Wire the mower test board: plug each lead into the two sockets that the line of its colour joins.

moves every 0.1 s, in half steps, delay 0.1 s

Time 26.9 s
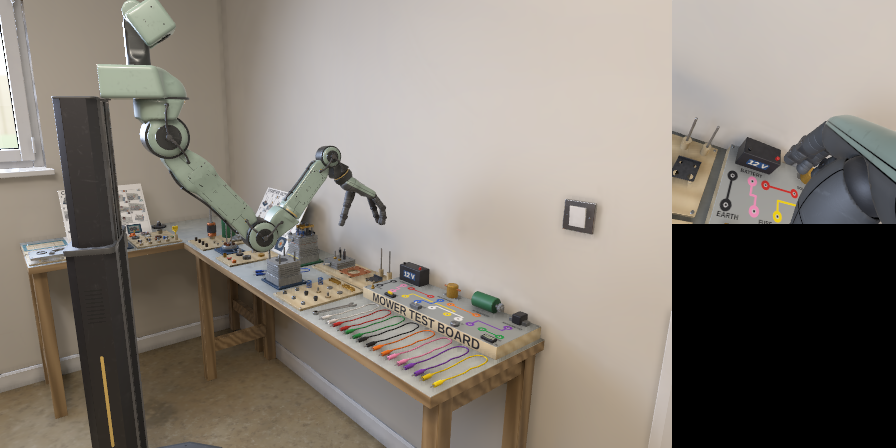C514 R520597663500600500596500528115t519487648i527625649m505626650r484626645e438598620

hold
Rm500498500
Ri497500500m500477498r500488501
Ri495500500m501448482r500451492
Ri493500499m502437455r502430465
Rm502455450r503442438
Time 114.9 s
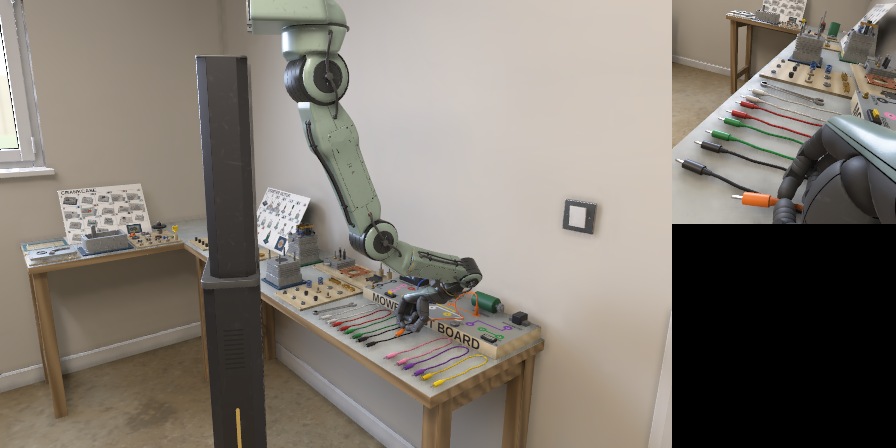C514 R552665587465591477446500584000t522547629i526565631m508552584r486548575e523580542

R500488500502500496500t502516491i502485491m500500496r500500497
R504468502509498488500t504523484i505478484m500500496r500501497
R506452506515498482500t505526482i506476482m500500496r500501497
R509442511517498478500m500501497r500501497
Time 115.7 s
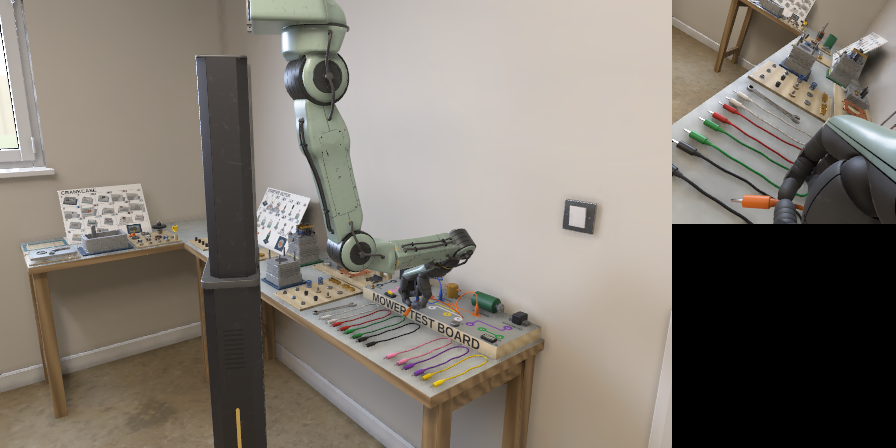C514 R559644594495600500443498582000t521547630i525564632m508554576r486551568e507585534

R553430552530496461500
R558440556530494461500
R564446562532494460500
R567456564532496460500
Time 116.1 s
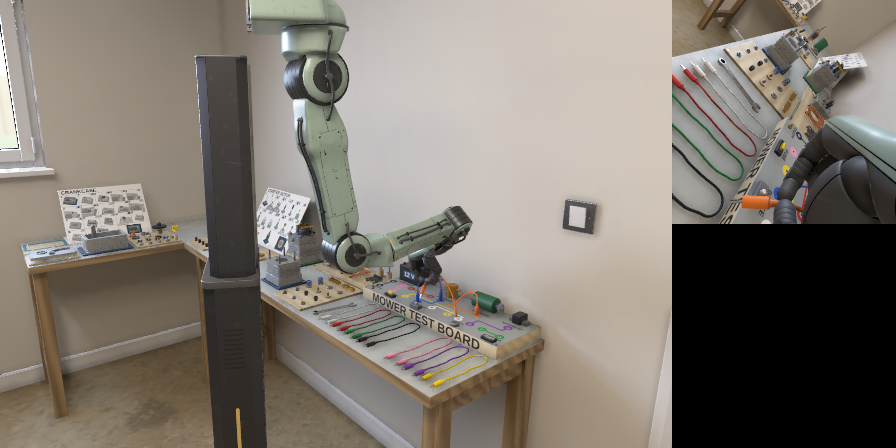C514 R573630607525594523439497579000t521547630i525564632m508554576r486552567e506585534

R568466566532496460500
R568480566532496460500
R567496564533496459500
R558520556532496460500
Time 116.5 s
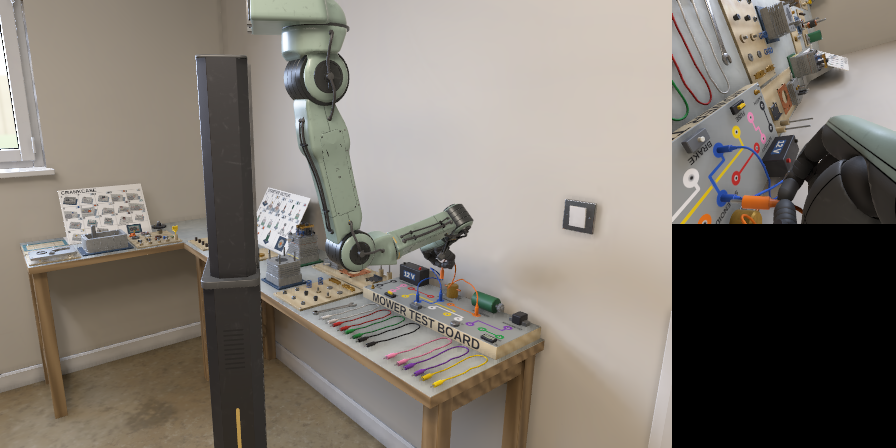C514 R589624623549575544435498576000t521547630i525564632m508554576r486552567e508585536

R544544541528496462500
R529562525520498471500
R512574509511500487500
R501574502
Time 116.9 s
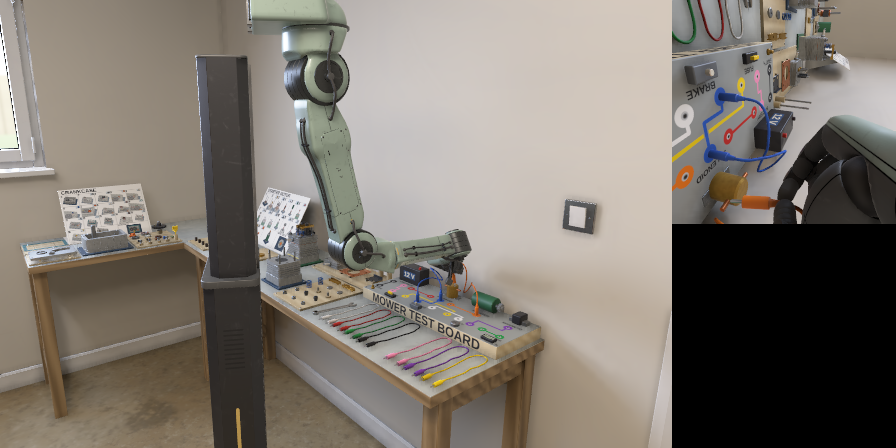C514 R597635630562557555433500575000t521547630i525564632m508554576r486552567e510584537

R499562498
R499542498
R499518498
R499504498
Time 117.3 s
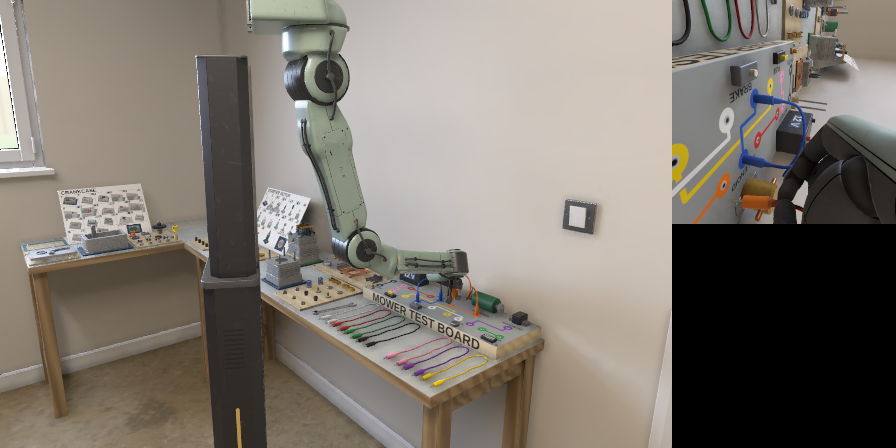C514 R597645630562556555434500575000t521547630i525564632m508554576r486552567e512584538

hold
hold
R495502503
R489504505
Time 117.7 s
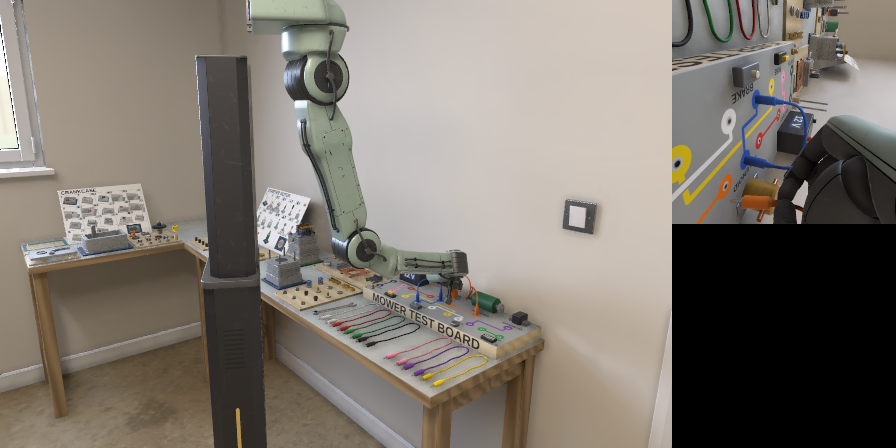C514 R596645630562556555434500575000t521547630i525564632m508554576r486552567e511584538

R487506506
R487506506
R492506502
R498508501
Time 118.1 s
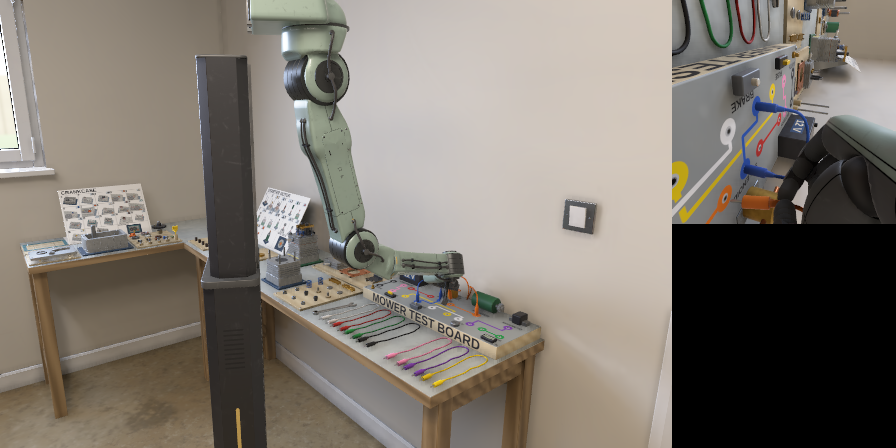C514 R594646631562556555434500575000t521547630i525564632m508554576r486552567e510584538

R500508500
R500508500
R500506500
R500504500
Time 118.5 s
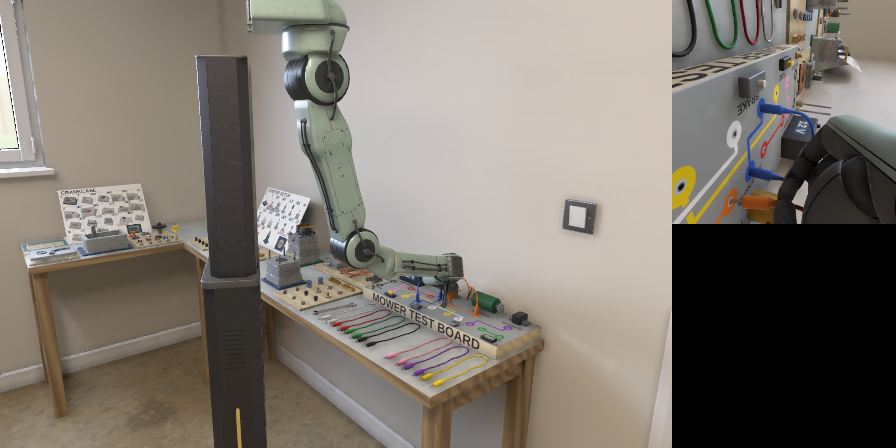C514 R594648631562556555434500575000t521547630i525564632m508554576r486552567e510584538

R505504497
R510504494
R513504494
R511506495t505525483
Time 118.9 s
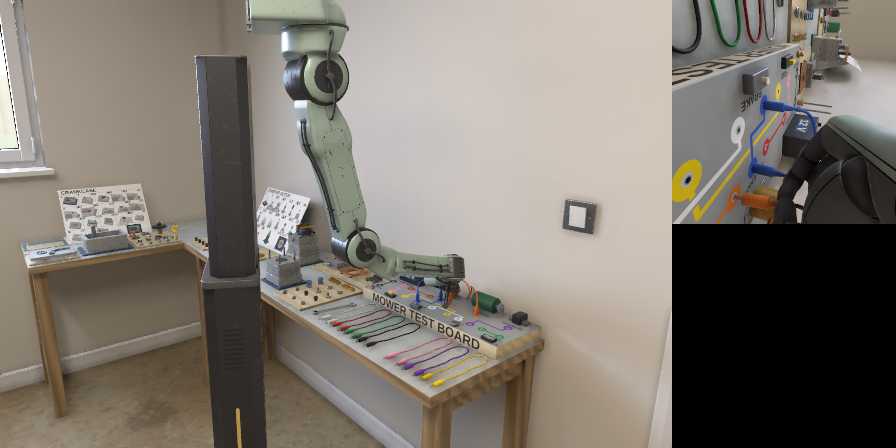C514 R595648630562556555434500575000t522548629i525563632m508554576r486552567e512583538

Rt504523485i505479484
Rt503520487i504481486m500500501r500500501
Rt503517489i504484488m500500502r500499502
Rt502515491i503486490m500499503r500499503
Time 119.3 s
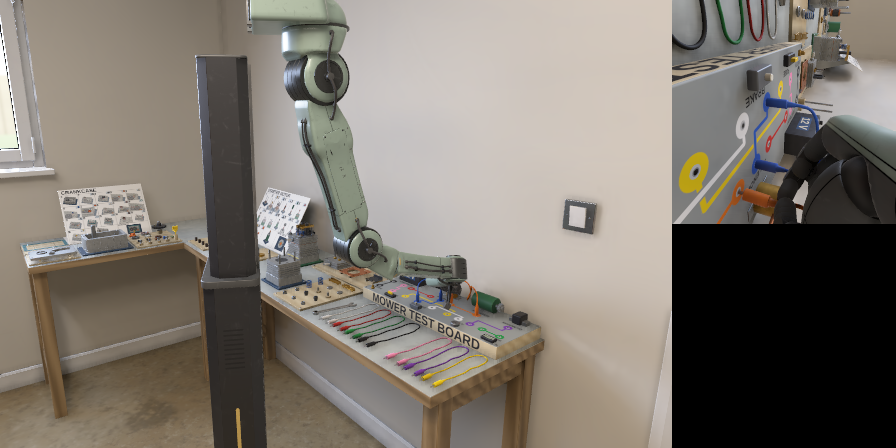C514 R596649629562556555434500575000t522548629i525563632m508554577r486551568e512583538

Rt502512493i502489492m500499503r500499503
Rt502509495i502491494m500499503r500499503
R499504498t500506497i500494496m500500503r500499503
R499516498t499505497i498495497m500500504r500499503
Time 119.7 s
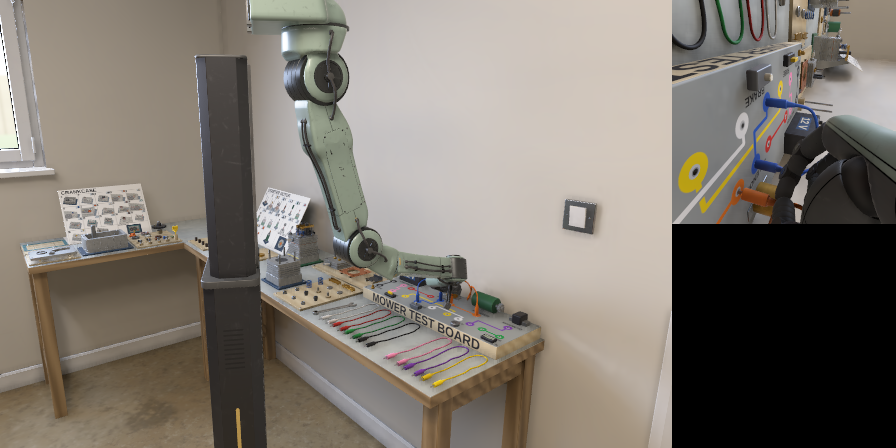C514 R596649629562556555434500575000t522548629i526564632m508553581r486550572e512583538

R502524496r500499503
R502532496499500498500m500500503
R502534496r500500502
R505518501
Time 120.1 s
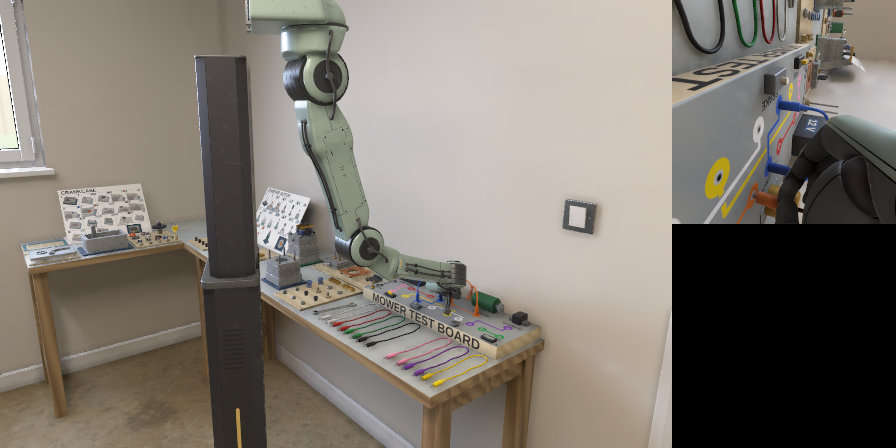C514 R596654628562556555434500575000t520548628i525561629m508553585r486549575e514583539

R505510504
R504496507
R503486510
R502480511
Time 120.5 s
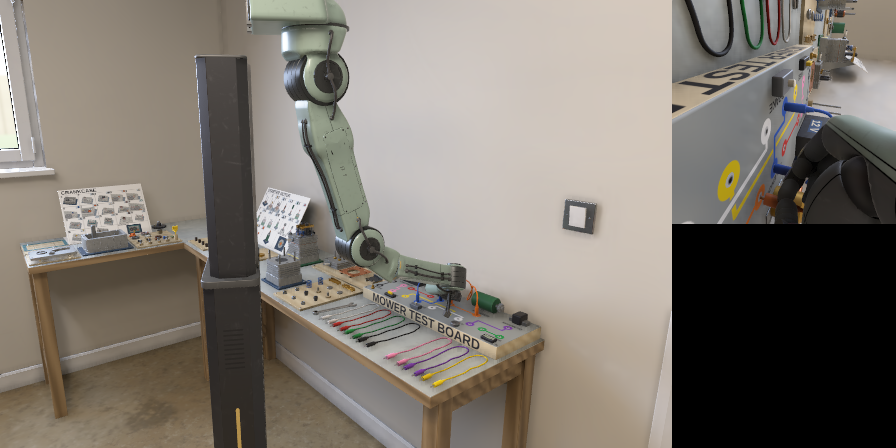C514 R596654628562556555434500575000t521547628i525561629m508553585r486549576e513583539

R501478509
R501488506m500500501
R502496503
hold
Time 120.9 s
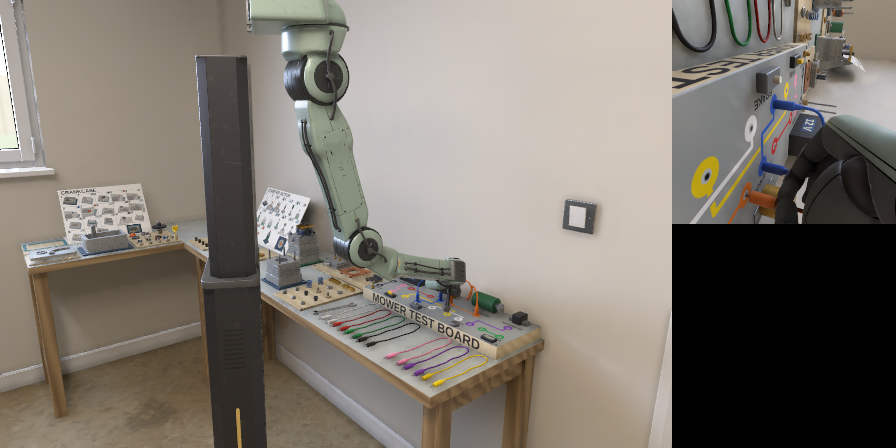C514 R596651629562556555434500575000t521548628i525561630m508553585r486549576e513583539

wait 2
Rt502502499i500500499
Rt501496500i499507500m499500502r500499502
Rt501492500i498511500m499500503r500499504
Ri499510501
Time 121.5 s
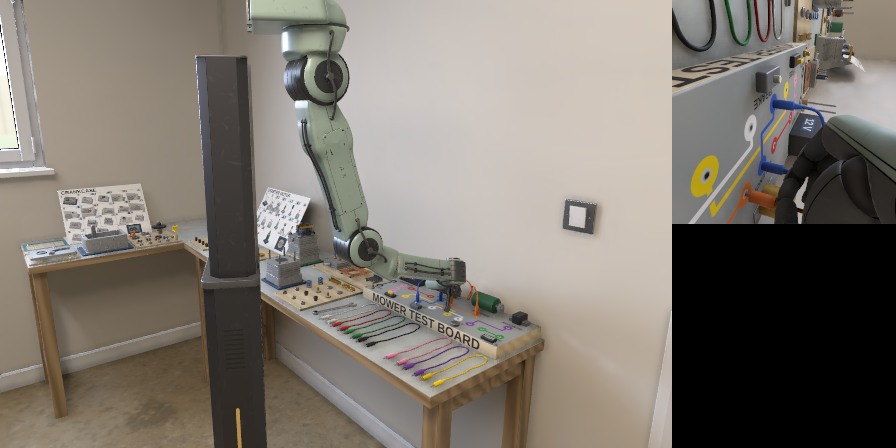C514 R596651629562556555434500575000t522546628i525565630m508553587r486549577e513583539

Rm500500502
hold
hold
R499500498
R494496494
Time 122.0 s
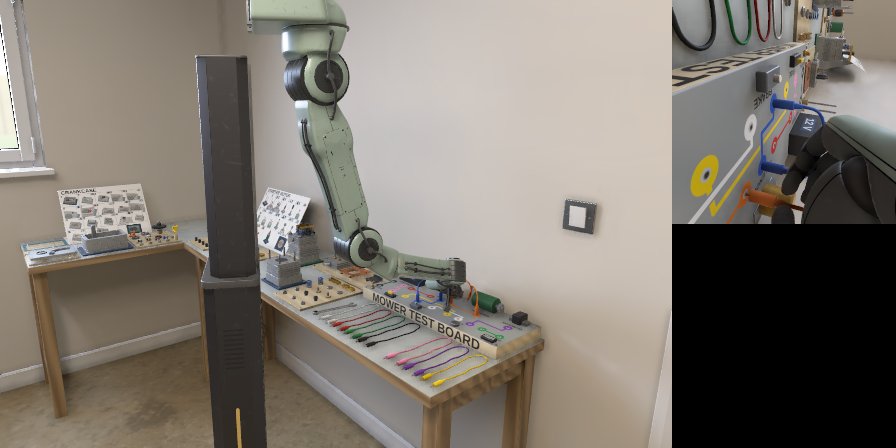C514 R596651629562556555434500575004t522540628i524573631m508553589r486548580e513583539

R492492491
R498490497
R507490503
R512494509
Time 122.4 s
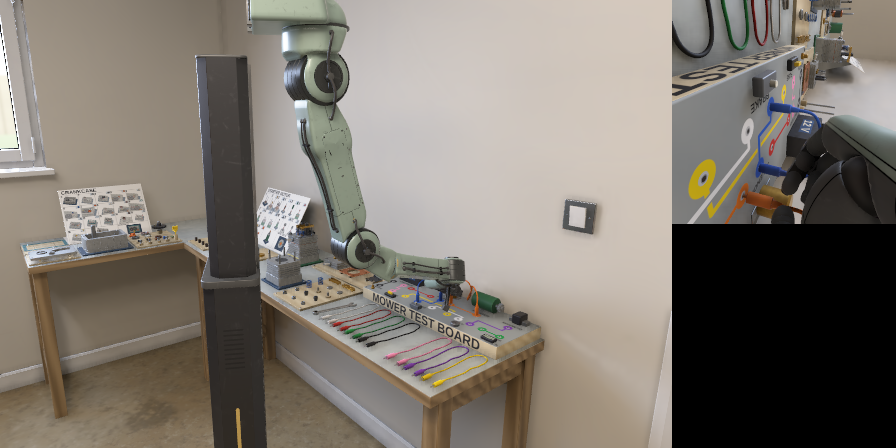C514 R595649628562556555434501575004t522540628i524573631m508553589r486548580e511584538

R513500511
R508500509
hold
hold
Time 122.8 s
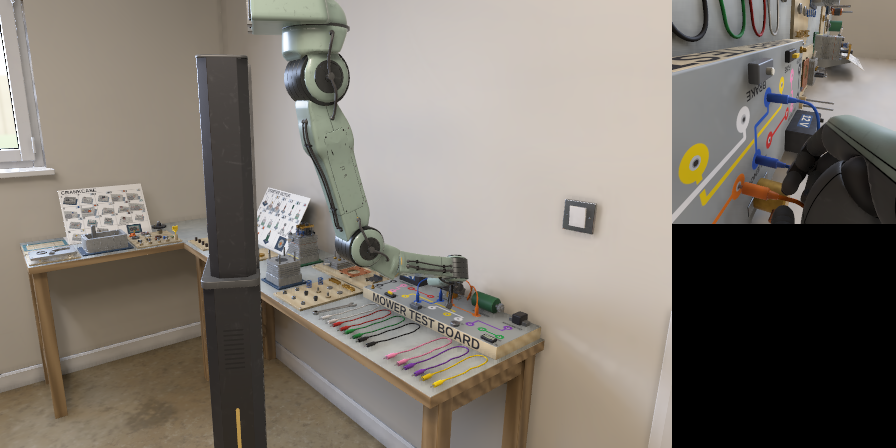C514 R597649630562556555434500575004t522540628i524573631m508553589r486548580e514583539

hold
hold
hold
R499500498t500504500i500497500
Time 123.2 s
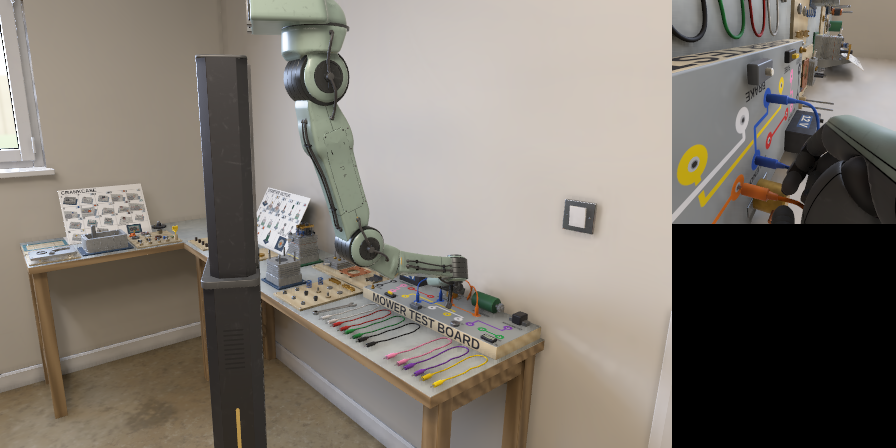C514 R597649630562556555434500575004t522540628i524573631m508553589r486548580e513583539

Rt500506500i500495500
Ri500495500
Rt500503500i500495500
Rt501502500i501495500
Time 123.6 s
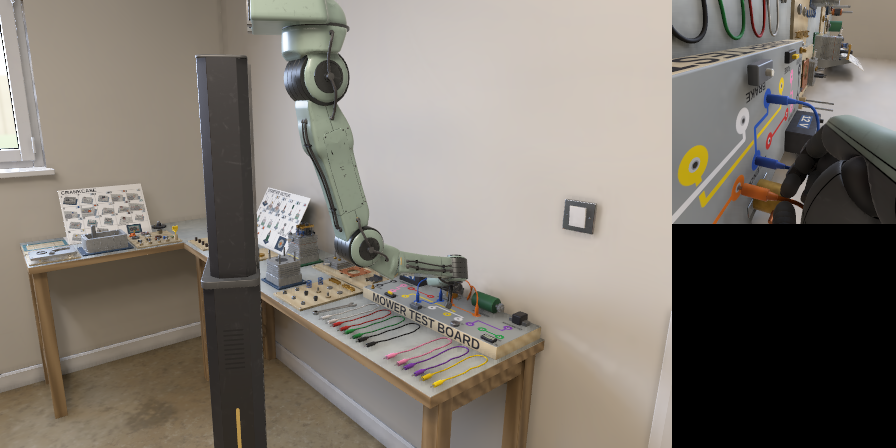C514 R597649630562556555434500575000t522545628i524569631m508553589r486548580e513583539

R500502500t501503500i501495500
Rt500503500i501495499
Rt500504500i501494499
Rt500505499i500499499
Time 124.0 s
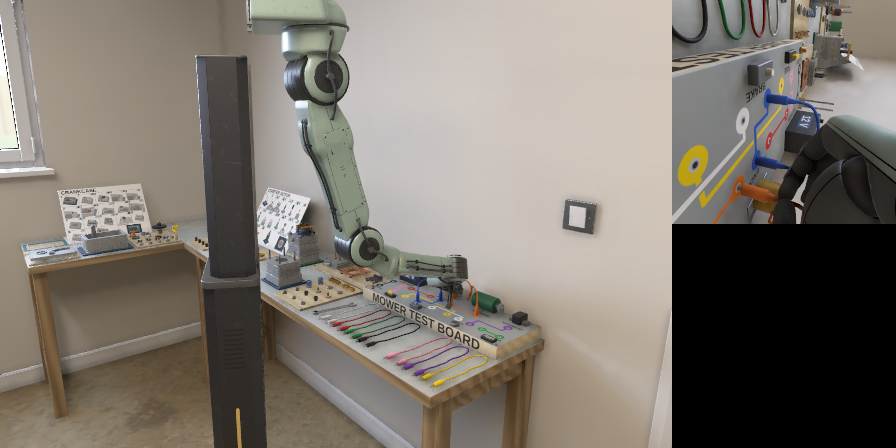C514 R597649630562556555434500575000t522546629i525565632m508553589r486548580e513583539

Rt501505497i501494496r500500499
Rt503515491i503485490m500500497r500500497
Rt504523485i505477484m500500496r500500496
Rt504524484i505476483m500500496r500500496
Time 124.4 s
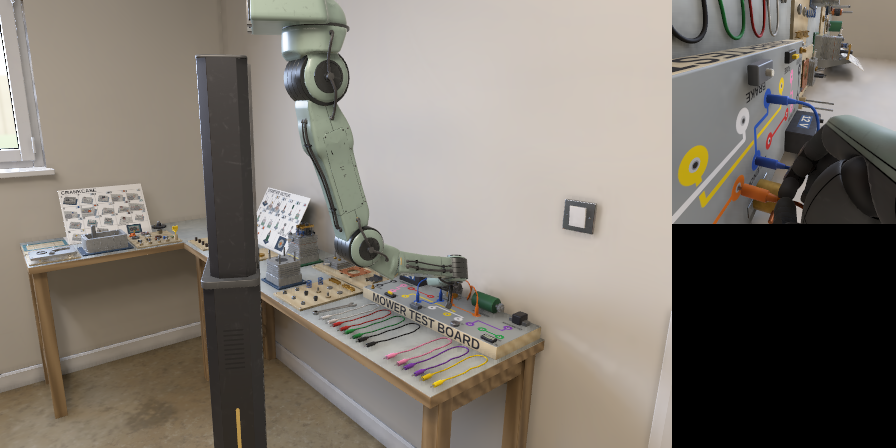C514 R597649630562556555434500575000t522549628i525563630m508553588r486548578e513583539

R500508500m500500496r500500497
R502520499m500500496r500500497
R504530495m500500496r500501497
R503540493m500500496r500501497
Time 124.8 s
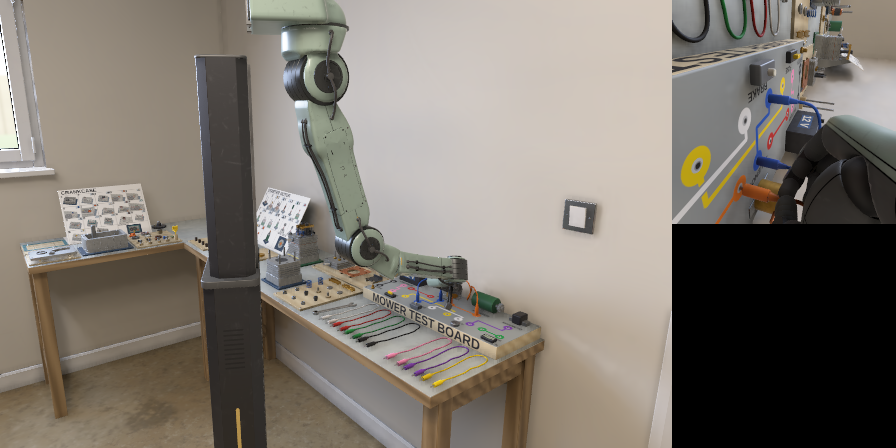C514 R597650630562555555434500575000t522549628i525563630m508553582r487548573e515583540

R502536496m500500496r500501497
R501536495m500500497r500501497
R500530496m500501497r500501497
R499520498r500501498
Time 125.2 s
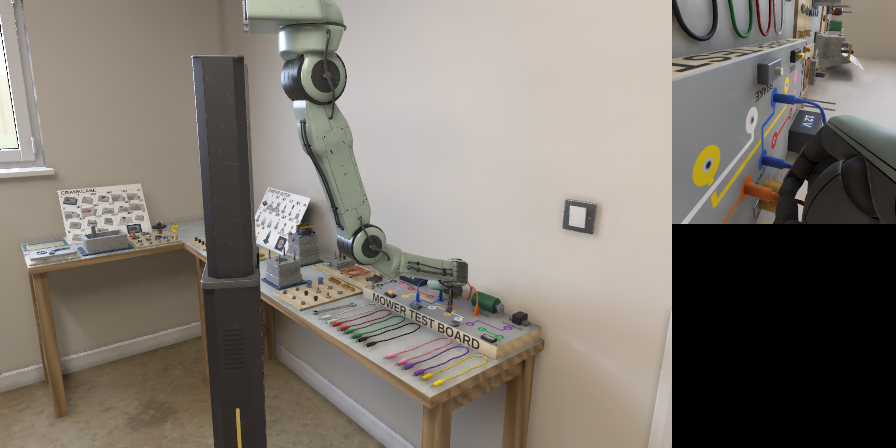C514 R598651630562555555434500575000t522550627i525563630m508553578r486550569e516582540

R497510499498500501500r500502498
R497500499
R497496499
hold
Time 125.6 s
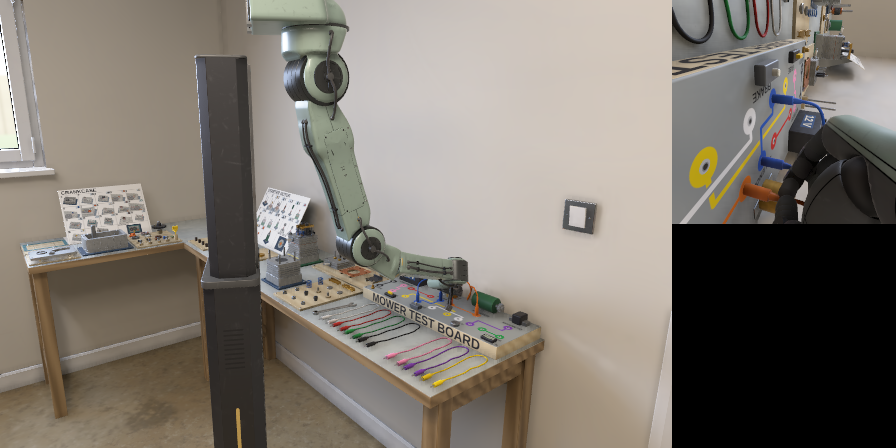C514 R597650630562557554434500575000t522550628i525563630m508554576r486552567e514583539

Ri505477483
hold
hold
R500500500t504521486i505479484m500500499
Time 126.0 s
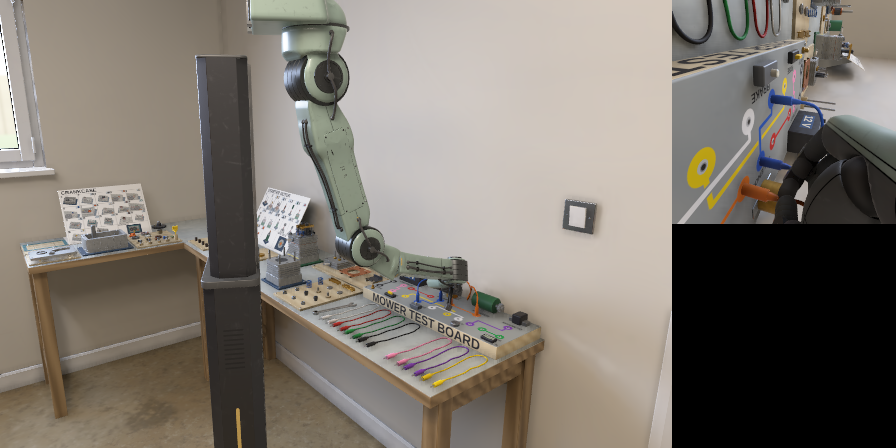C514 R597650630562556555434500575000t522550628i525563630m508554576r486552567e514583539

Rt503518489i504482488
R499500503t502514492i503485491m500501498r500500499
Rt502510495i502489494
hold
R500500500i502488493m500500501
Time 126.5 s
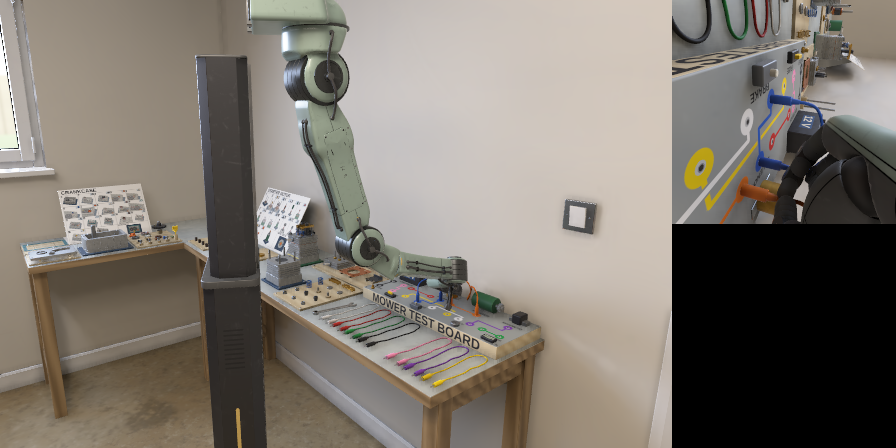C514 R597650630562556555434500575000t523549628i528563631m508555574r486552566e514583539

Rt501513492i500486491r500500501
Rt502516490i502483489
R500500500t502512493i503488492
Rt502511494i502488493
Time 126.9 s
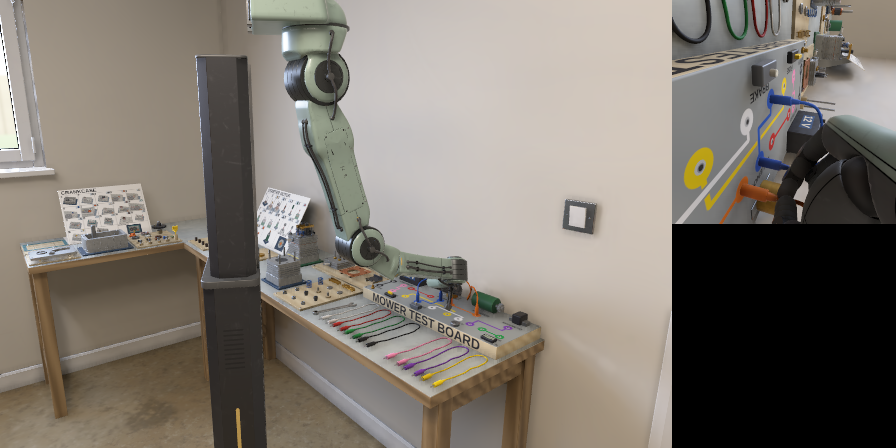C514 R597650630562556555434500575000t522549628i525562631m508555575r486552567e514583539

hold
Ri502489493
R499500498t501506496i501494495m500498503r500499503
R496500498t500497499i499503498m500499507r500497508
R495502496t499491501i497510500m500498510r500498507
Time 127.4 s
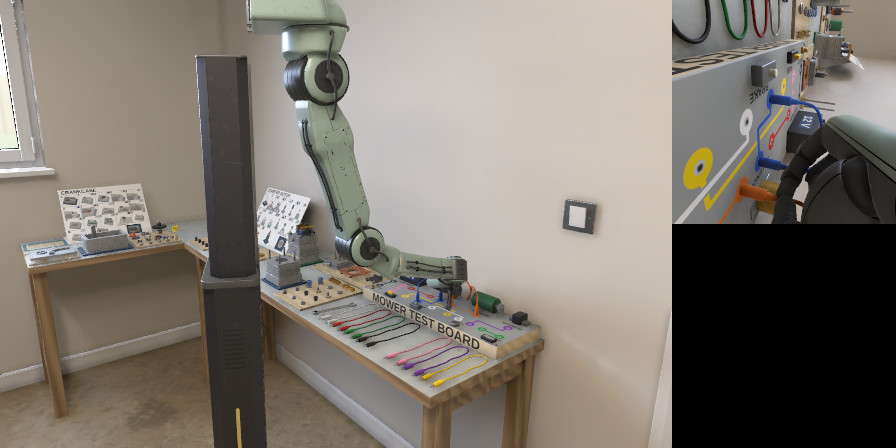C514 R597650630562556555434500575000t522549628i525563630m508553577r486551569e513583539

R494498494t500490501i499511500r500497508
R486488488t500492501i499508500m500500503r500499506
R479476480t500497500i499503500m500500503
R480464482
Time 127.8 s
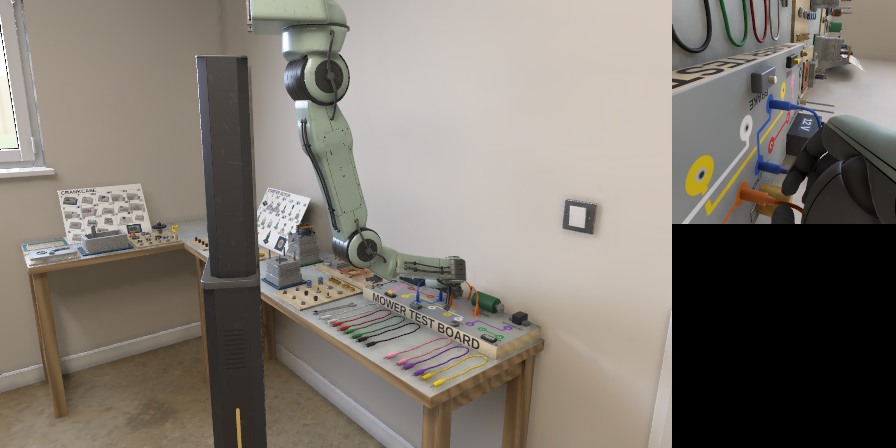C514 R594648628562556555434500575005t522539629i524574630m508552585r487548579e509585536

R487454489t500501500i500499500m500500503
R494452494i500499500m500500502
R499458498
R500476500
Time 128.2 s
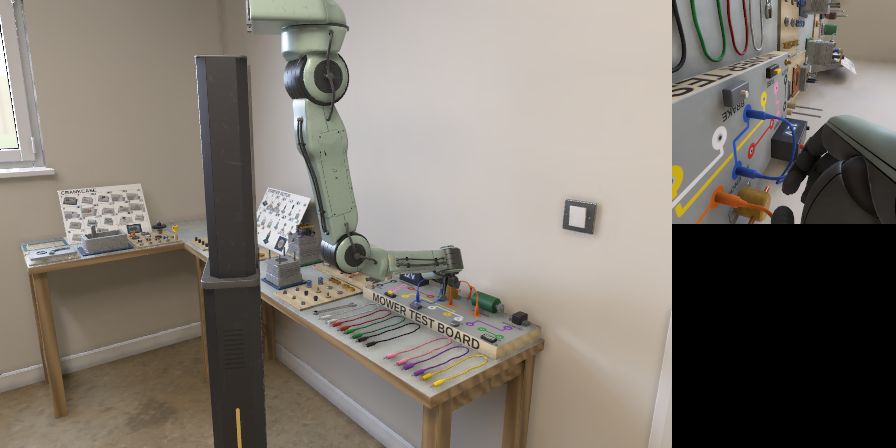C514 R592639625562556555434500575004t522539629i524574630m508552589r486548580e504586534

hold
hold
hold
hold
Re503488501
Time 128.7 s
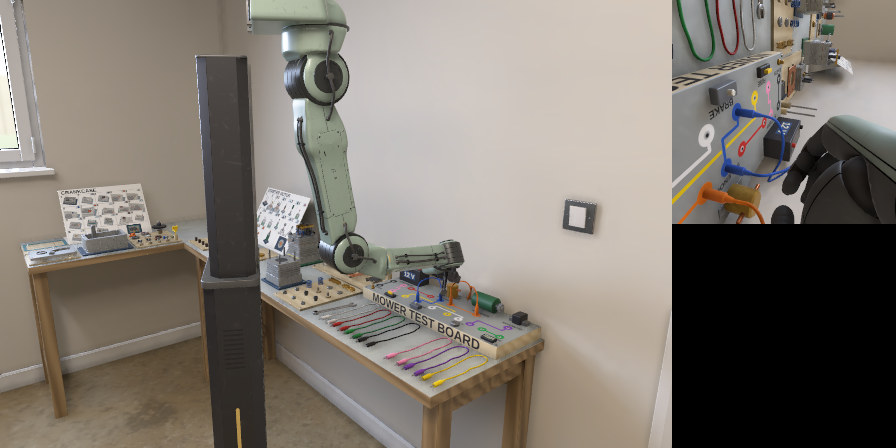C514 R592637625562556555434500575004t522539629i524574630m508552589r486548580e504586533

Re504482502
hold
hold
hold
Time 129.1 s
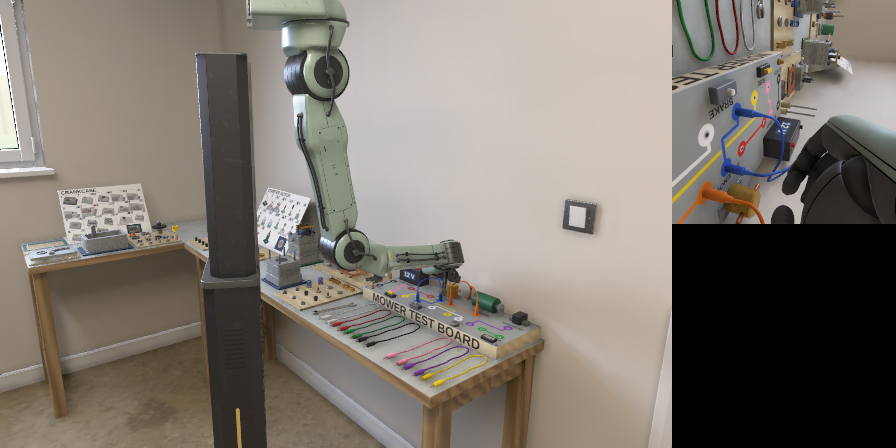C514 R592637625562556555434500575004t522539629i524574630m508552589r486548580e504583534

hold
R492502484494500509500
R483506464485500518500
R472508442479502527500
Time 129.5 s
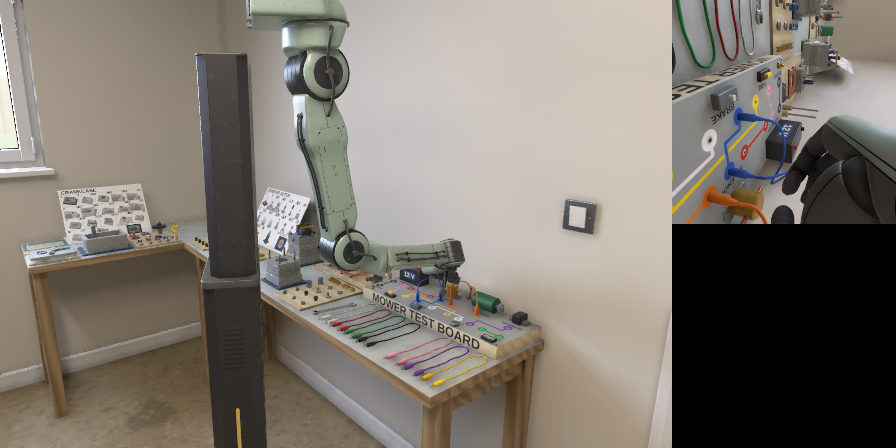C514 R590638621558563552434500575004t522539629i524574630m508552589r486548580e503584533

R466512425473502533500
R462516415471502537500
R460518412467502539500
R459522410467502539500
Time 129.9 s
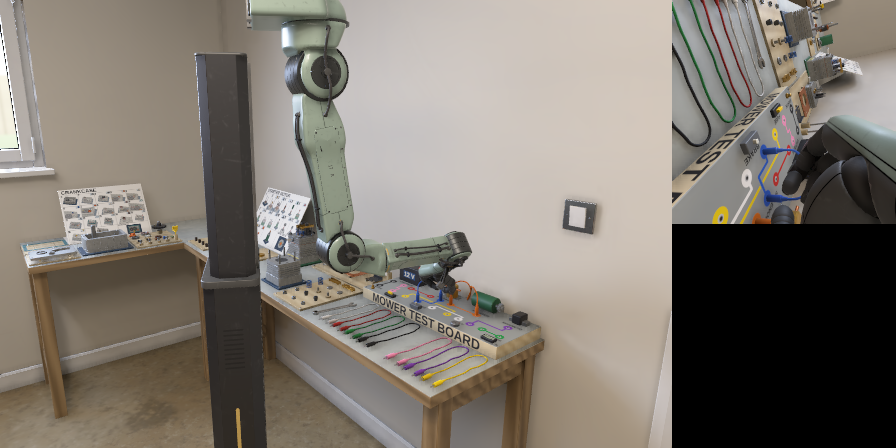C514 R580642603539585535435498576004t522539629i524574630m508552589r486548580e502584531

R459526410467502539500
R458528408468502540500
R458526408468504540500
R458528408466504540500
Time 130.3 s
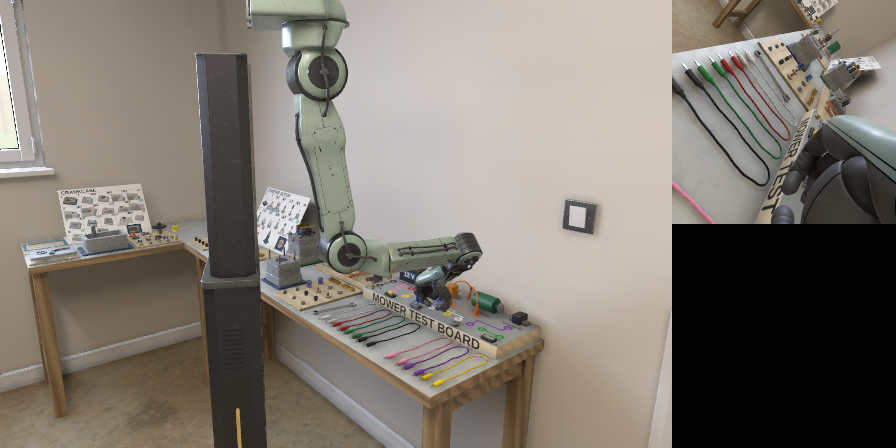C514 R570648582513598514437497578004t522539629i524574630m508552589r486548580e504584530

R459530410466502540500
R460532412467502539500
R461536413467502539500
R462544422467502539500
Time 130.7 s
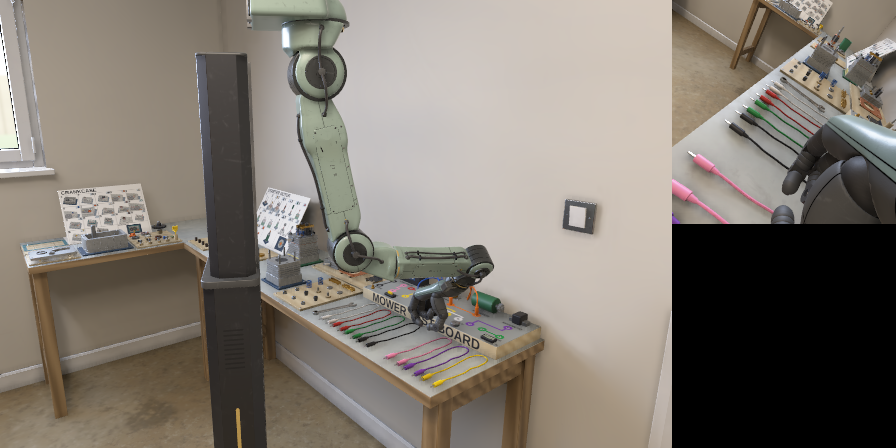C514 R560656561484598490440498580004t522539629i524574630m508552589r486548580e509583529

R468546433471502537500
R478540452475500529500
R488532472484500519500
R494518487491500508500
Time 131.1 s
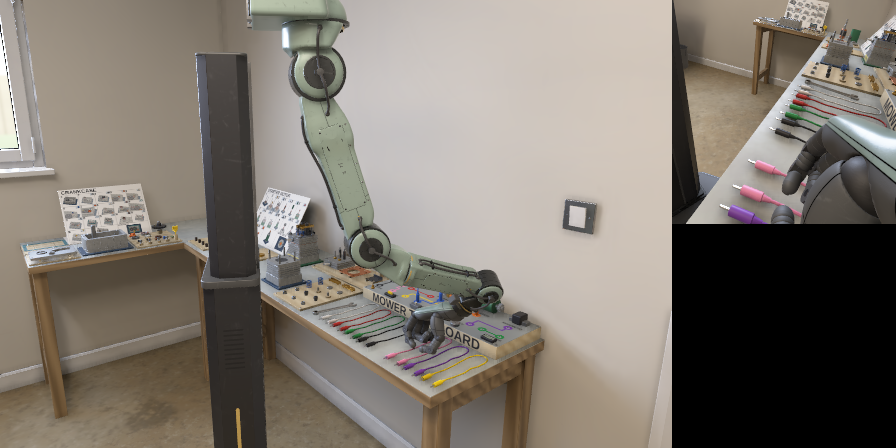C514 R554664549463589474441499580004t522539629i524574630m508552589r486548580e520580530

R497504495497500502500
hold
R500500500
R500502500
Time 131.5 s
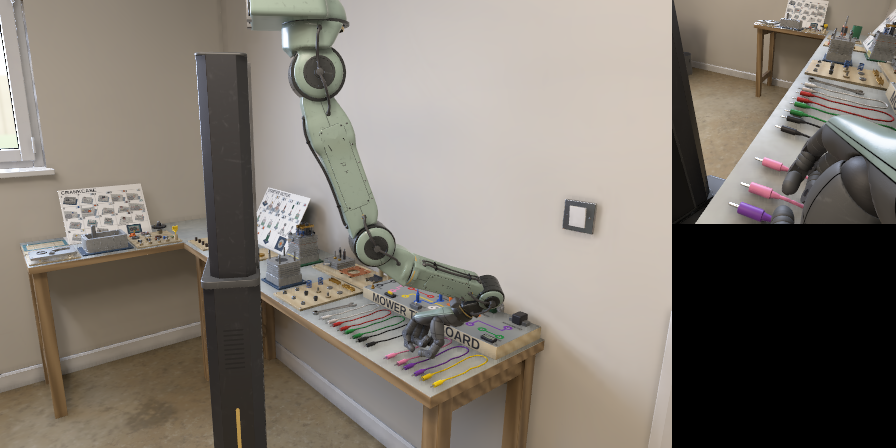C514 R553665549462588472441500581004t522539629i524574630m508552589r486548580e521580530

R501508497500508500500
R502516492500516500500
R500524493500516500500
R500528496500510500500
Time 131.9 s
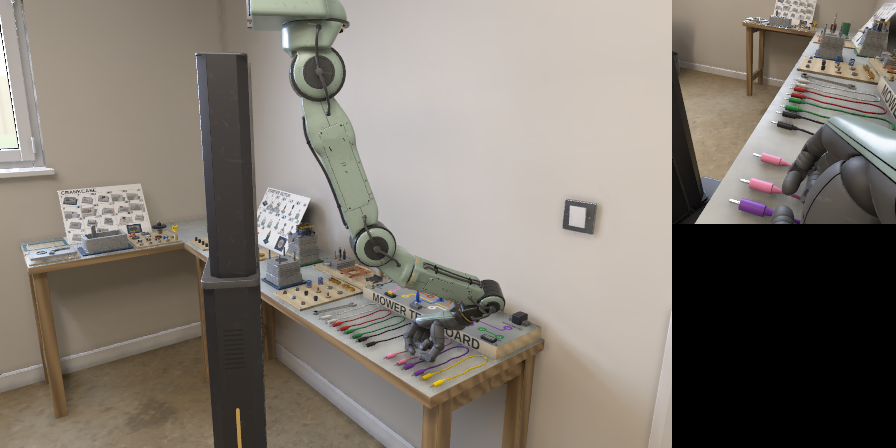C514 R554668548460588476448500585004t522539629i524574630m508552589r486548580e521579529

R501526497499506498500
R500520500
R498512501500500500500
hold
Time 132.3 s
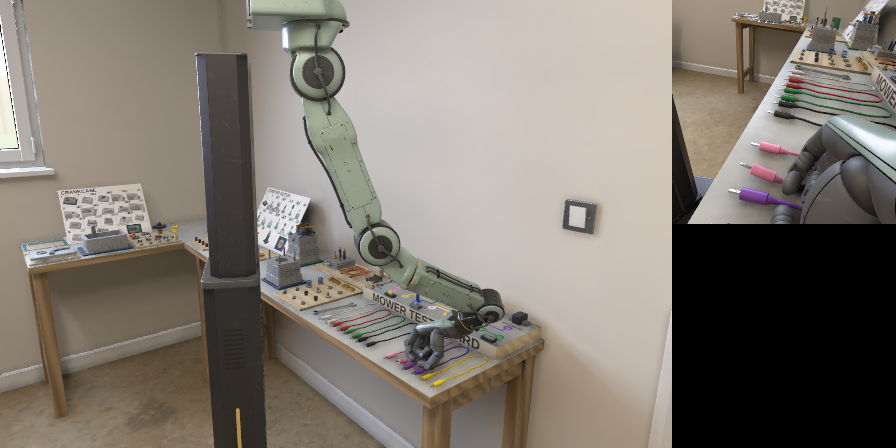C514 R554672547459588477450500587004t523539628i524574630m508552589r486548580e524579529

hold
R498504501i500499500
Rt500503500i501495500
hold
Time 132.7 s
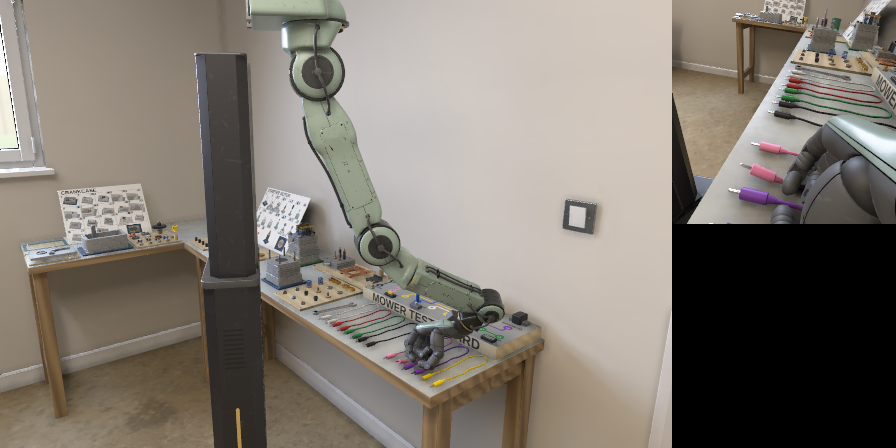C514 R554672547460588477450500587003t523540628i524572630m508552589r486548580e523579529

R498506501t499504500i500495500
R500504500i500495500
hold
Rt499503500i500495500
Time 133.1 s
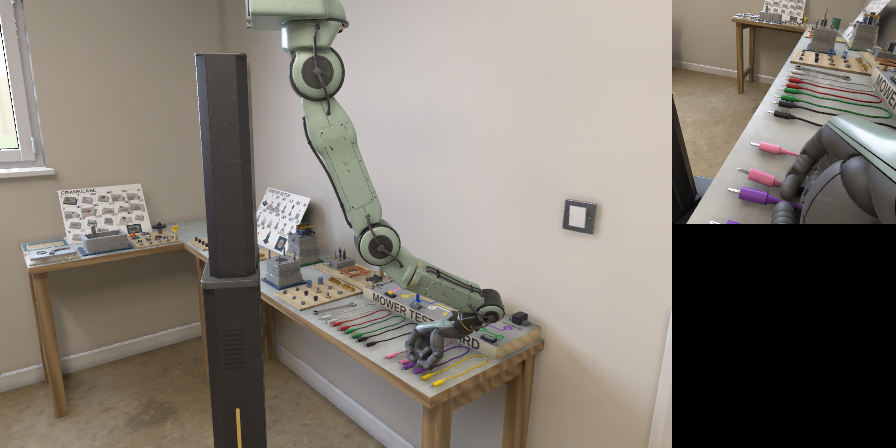C514 R554672547459588477450500587000t523543628i525567631m508552589r486548580e524579529

R498502501t499503501i500495500
R498490501t500503501i501495500
R497476499t500504500i501495499
R499468498t500505499i501495498
